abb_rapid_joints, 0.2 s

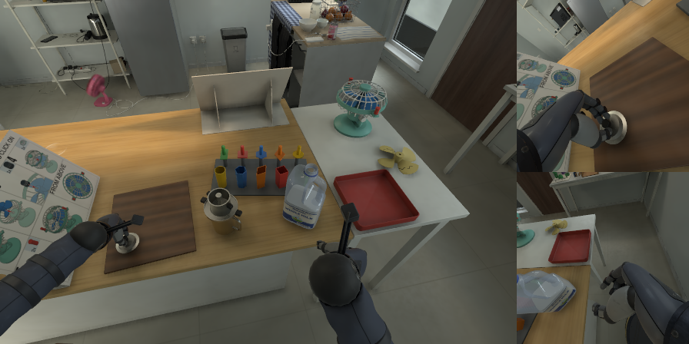R joints -1 7 -39 129 -31 -105 129, 419 -105 1068, 59 35 -73, 12 -93 -35, 18, tips 15 24 124, 15 70 126, 6 44 74, -10 40 66, -21 39 59. L joints -15 50 -7 97 13 -53 63, 420 485 909, 0 0 -100, -80 -59 0, 13, tips 15 -31 124, 24 -60 125, 6 -58 126, -10 -40 66, -22 -39 59. Torso joints 912. Base. Head 10 48. Camera 128 14 1621, 66 12 -74, 17 -99 0
T_ROB_R: MoveAbsJ [-1.4,7.0,-38.7,129.1,-31.1,-104.9,128.6], vmax, fine, tool0;
T_ROB_R: g_MoveTo 17.7;
T_ROB_R: Set_thumb [15.0,23.9,124.3];
T_ROB_R: Set_index [15.0,69.7,125.7];
T_ROB_R: Set_middle [6.2,43.5,73.9];
T_ROB_R: Set_ring [-10.2,40.4,65.8];
T_ROB_R: Set_little [-21.2,39.2,59.5];
T_ROB_L: MoveAbsJ [-14.9,49.8,-7.2,97.5,12.6,-52.9,62.8], vmax, fine, tool0;
T_ROB_L: g_MoveTo 13.4;
T_ROB_L: Set_thumb [14.6,-30.8,124.5];
T_ROB_L: Set_index [23.9,-60.4,125.2];
T_ROB_L: Set_middle [6.5,-58.0,125.9];
T_ROB_L: Set_ring [-10.0,-40.0,65.6];
T_ROB_L: Set_little [-21.6,-39.1,59.4];
Set_torso [911.7];
Set_base [0.0,0.0,0.0];
Set_head [9.9,48.0];

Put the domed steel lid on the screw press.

T_ROB_R: g_MoveTo 17.1;
T_ROB_R: Set_thumb [15.0,23.5,124.4];
T_ROB_R: Set_index [14.8,69.3,125.7];
T_ROB_R: Set_middle [6.0,43.7,74.1];
T_ROB_R: Set_ring [-10.2,40.4,65.5];
T_ROB_R: Set_little [-21.5,39.2,58.8];
T_ROB_L: g_MoveTo 3.8;
T_ROB_L: Set_thumb [15.7,-40.4,122.5];
T_ROB_L: Set_index [22.9,-56.4,124.7];
T_ROB_L: Set_middle [6.5,-56.6,124.3];
T_ROB_L: Set_ring [-10.0,-40.0,64.2];
T_ROB_L: Set_little [-21.0,-39.1,58.0];
Set_base [0.0,0.1,0.0];
Set_head [9.8,48.0];
